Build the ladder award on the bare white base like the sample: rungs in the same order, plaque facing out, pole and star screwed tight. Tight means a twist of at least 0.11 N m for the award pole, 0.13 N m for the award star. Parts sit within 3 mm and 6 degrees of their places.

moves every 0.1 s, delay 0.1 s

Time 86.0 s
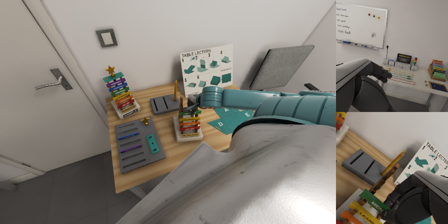C550 R531624355497600500490499600003t515537624i522554625m504556625e605566309 L352532218440565547564504577096t515512623i521394624m504394625e409501144 E458551

R500505502
R500505501
R500505500
R500505499
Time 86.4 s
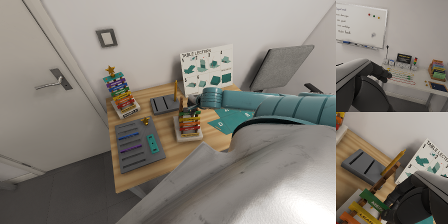C550 R531626356496600500490499600003t515537624i522554625m504556625e604567308 L352532218440565547564504577096t515512623i521394624m504394625e409501144 E458551

R500504499
R500504500
hold
hold
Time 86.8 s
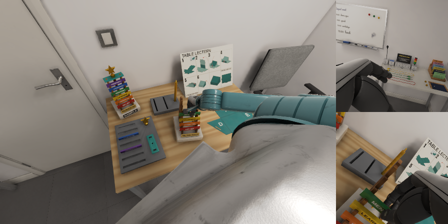C550 R531628356496600500490499600003t515537624i522555626m504555625e604568308 L352532218440565547564504577096t515512623i521394624m504394625e409501144 E458551

hold
Rt501506499i499496499m500498500
Rt500499500i500499500m500499500
Ri500501500m500501500
Rt500499500i500501500m500502500
Rt500498500i500502500m500503500
Rt500497500i500503500m500503500
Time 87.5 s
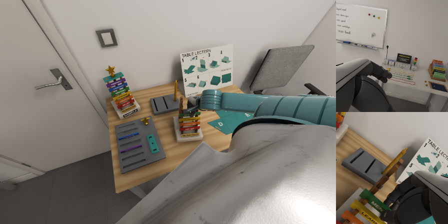C550 R531628356496600500490499600007t515535625i522556626m504557625e604568308 L352532218440565547564504577096t515512623i521394624m504394625e409501144 E458551

Rt500494500i500509499m500506500
Ri500507499
Rt500497500m500504500
hold
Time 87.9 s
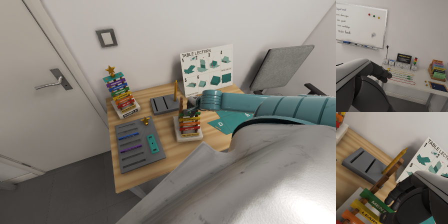C550 R531628356496600500490499600019t515529625i522564625m504563625e604568308 L352532218440565547564504577096t515512623i521394624m504394625e409501144 E458551

Ri499500500
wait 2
R500493500
R500485498
R499480491500499498500
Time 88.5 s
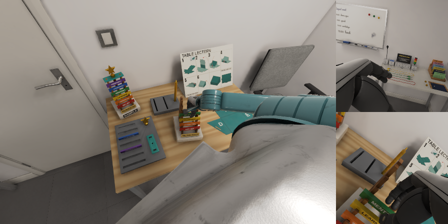C550 R531626355496600500490499600020t515529625i521564625m504564625e605567308 L352532218440565547564504577096t515512623i521394624m504394625e409501144 E458551

R494479484501499497500
R477486484506500501500
R460495488511500506500
R450500492514499508500
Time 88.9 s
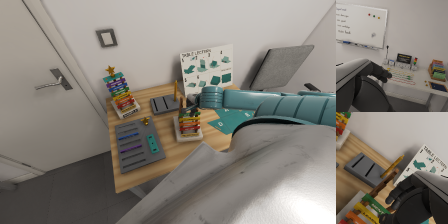C550 R524619350496600506490493599020t515529625i521564625m504564625e600572311 L352532218440564547564504577096t515512623i521394624m504394625e409501144 E458551

R446503493514499509500
R446509493512499509500
R447513494510498508500
R449518494508497506500e460532489
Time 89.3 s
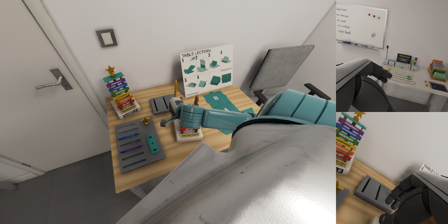C550 R501621348484596525491474596020t515529625i521564625m504564625e582594306 L352532218440565547564504577096t515512623i521394624m504394625e409501144 E458551

R451523494505496504500e461525491
R453528494502496503500e462520492
R455530495500496501500
R455531495498495498500
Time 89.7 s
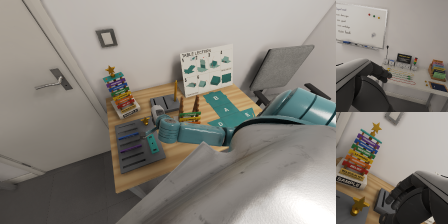C550 R480632346478593530487467593020t515529625i521564625m504564625e565603302 L352532218440565547564504577096t515512623i521394624m504394625e409501144 E458551

R456531495496494496500
R457530495495494494500
R459528495494494492500
R461526495493494490500
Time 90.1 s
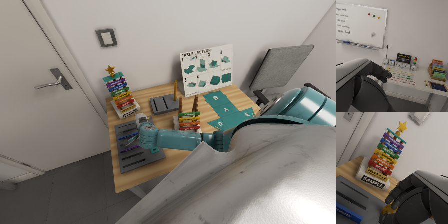C550 R461645344483596523478473594020t515529625i521564625m504564625e546606302 L352532218440565547564504577096t515512623i521394624m504394625e409501144 E458551

R465523496493494490500e458495506
R473518497494495492500
R481512498495496494500
R490506499
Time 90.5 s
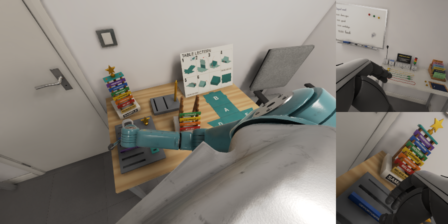C550 R448654342495599513467486594020t515529625i521564625m504564625e531604303 L352532218440565547564504577096t515512623i521394624m504394625e410501144 E458551

hold
hold
hold
hold
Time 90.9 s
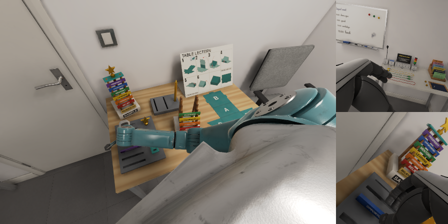C550 R446655342496599511466488593020t515529625i521564625m504564625e530604303 L352532218440565547564504577096t515512623i521394624m504394625e409501144 E458551

hold
R500506501497500499500t500502499i500498500m501498500
R500512502493500498500t501506499i500499500m501499500
R499513502492501497500t500502500m500499500
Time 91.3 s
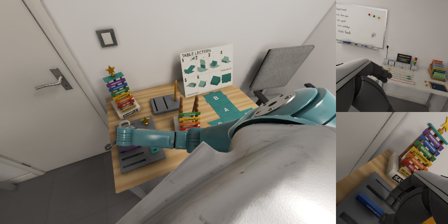C550 R446657342497600508466491594018t515530624i521563625m504563625e529603304 L352532218440565547564504577096t515512623i521394624m504394625e409501144 E458551

R499511502494501498500t500502500
R500506501497500499500t500505499i500497500m500498500
Rt500499500i500499500m500499500
hold
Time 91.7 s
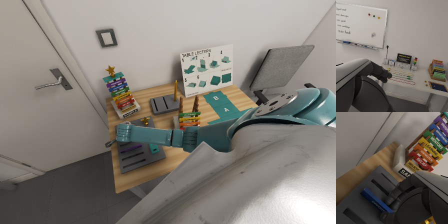C550 R446660342499600501467499594012t515534624i521562625m504562625e527603304 L352532218440565547564504577096t515512623i521394624m504394625e410501144 E458551

Rt500500501i500499500m500498500
Rt500503500i500496500m500496500
Rt500505500m500496500
Rt500505500i500496500m500495500
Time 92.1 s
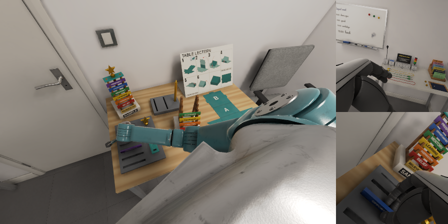C550 R446660342499600501466499594010t515534624i521559625m504559625e527603304 L352532218440565547564504577096t515512623i521394624m504394625e410501144 E458551

Rt500504500i500496500m500495500
Rt500499500i500496500m500501500
Rt500503499i500499500m500499500
R500500500t501508498i500498499m500498499
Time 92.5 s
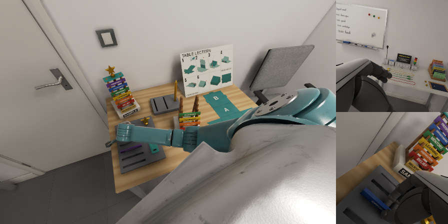C550 R446660342499600501466499594006t515536625i521556626m504557626e527603304 L352532218440565547564504577096t515512623i521394624m504394625e410501144 E458551

Rt501512496i500496497m500496498
Ri500495497
Ri500493498m500495498
hold
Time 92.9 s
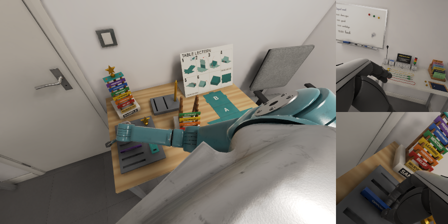C550 R446660342499600501466499594004t516538624i521557625m504557625e527603304 L352532218440565547564504577096t515512623i521394624m504394625e410501144 E458551

Ri499493498
hold
hold
R500491500
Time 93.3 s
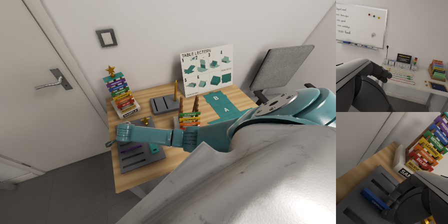C550 R446660342499600501466499594003t515538624i521556625m504556625e527603304 L352532218440565547564504577096t515512623i521394624m504394625e410501144 E458551

R500482501
R504477503502501502500
R509475506504502505500
R515473511507502508500
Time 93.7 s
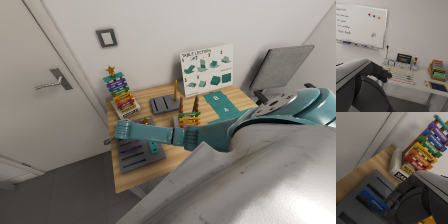C550 R447653343497600503467496594003t515538624i521556625m504556625e531603305 L352532218440565547564504577096t515512623i521394624m504394625e410501144 E458551

R520471516510503511500e534502506
R524469517512504513500e539501505
R527467518512504513500e539499504
R529463517510504511500e537497504
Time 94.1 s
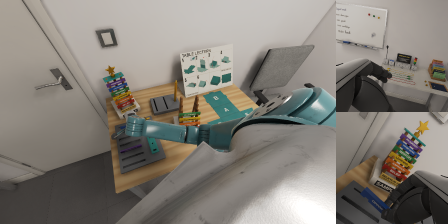C550 R456640350481596518474477594003t515538624i521556625m504556625e546604307 L352532218440565547564504577096t515512623i521394624m504394625e409501144 E458551

R531460517509504509500e534494506
R532459515506504505500e529491509
R532458513503504501500e524489512
R532458511501503498500e521487514
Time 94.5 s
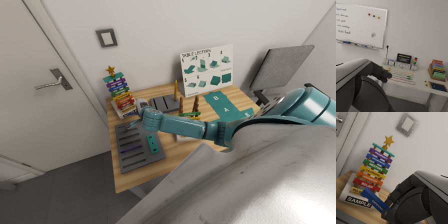C550 R469622357472591530483464592003t515538624i521556625m504556625e560600311 L352532218440564547564504577096t515512623i521394624m504394625e409501144 E458551

R534459510500503497500e520485515
R538462508499503496500e523482515
R542468506497503496500e526480513
R547478503494504495500e532478509
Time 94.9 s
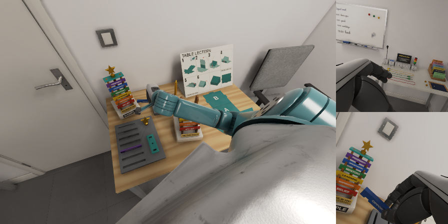C550 R485605361477592531485465593003t515538624i521556625m504556625e570593317 L352532218440565547564504577096t515512623i521394624m504394625e410501144 E458551

R551489500492504493500
R552501496491503492500
R551511493489503493500
R549517491488503493500
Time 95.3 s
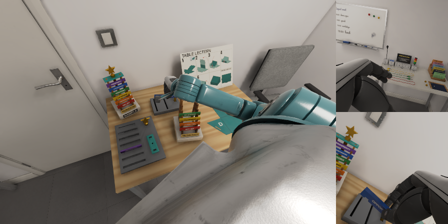C550 R507602359487597520487478597003t515538624i521556625m504556625e588582315 L352532218440565547564504577096t515512623i521394624m504394625e409501144 E458551

R547520491488502492500
R543522493490502493500
R536523497491502494500
R522520503494502496500
